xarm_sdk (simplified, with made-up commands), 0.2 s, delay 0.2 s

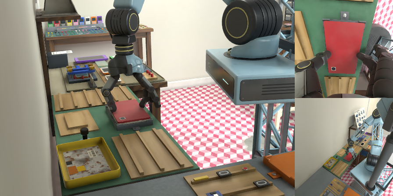R 454 -50 47, 0 -1 -100, -97 -24 1, 79, tips 0 -52 175, 30 96 176, 0 50 177, -30 97 175. Base. Camera 428 1025 442, -4 -94 -33, -100 5 -4
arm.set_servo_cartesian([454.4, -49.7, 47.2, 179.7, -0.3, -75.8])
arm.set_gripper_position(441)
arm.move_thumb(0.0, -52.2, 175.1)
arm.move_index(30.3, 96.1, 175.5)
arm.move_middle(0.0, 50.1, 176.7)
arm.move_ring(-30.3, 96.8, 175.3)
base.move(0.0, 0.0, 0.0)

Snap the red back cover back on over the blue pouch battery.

arm.set_servo_cartesian([451.8, -50.9, 56.2, 179.2, -0.3, -75.9])
arm.set_gripper_position(471)
arm.move_thumb(0.0, -56.5, 175.2)
arm.move_index(30.3, 98.2, 174.6)
arm.move_middle(0.0, 53.9, 177.5)
arm.move_ring(-30.3, 98.4, 174.7)
base.move(0.1, 0.0, 0.0)
